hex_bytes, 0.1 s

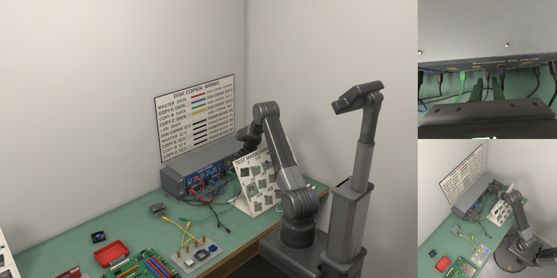R 150 1109 1909, -29 90 33, 75 0 66, 20. Base. Camera 1189, -2 44 90, 100 4 0

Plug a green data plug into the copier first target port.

81876E73F81B7917D7C40800800800
